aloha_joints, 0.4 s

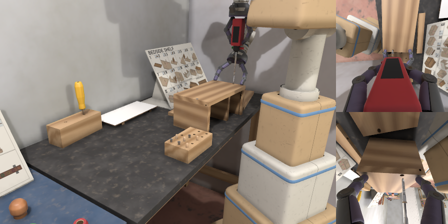R joints 64 1 -101 59 -46 17 -59, 316 62 148, -28 58 -76, -90 -44 0, 110, tips 0 -64 146, 0 63 147. L joints 109 -2 -109 109 -66 13 48, 291 53 319, -2 1 -100, 89 46 -1, 34, tips 0 27 145, 0 -23 145. Torso joints 677. Base. Camera -594 813 430, 84 -41 -36, -44 -90 0
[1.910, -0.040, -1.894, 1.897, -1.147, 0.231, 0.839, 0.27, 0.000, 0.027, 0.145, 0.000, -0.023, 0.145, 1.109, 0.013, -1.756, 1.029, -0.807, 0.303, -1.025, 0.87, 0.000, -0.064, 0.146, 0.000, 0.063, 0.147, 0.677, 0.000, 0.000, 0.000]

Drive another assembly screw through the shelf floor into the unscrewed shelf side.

[1.887, -0.045, -1.911, 1.892, -1.140, 0.205, 0.834, 0.15, 0.000, -0.018, 0.120, 0.000, 0.035, 0.095, 1.104, 0.013, -1.761, 1.029, -0.804, 0.298, -1.031, 0.87, 0.000, -0.062, 0.146, 0.000, 0.065, 0.147, 0.677, 0.000, 0.000, 0.000]
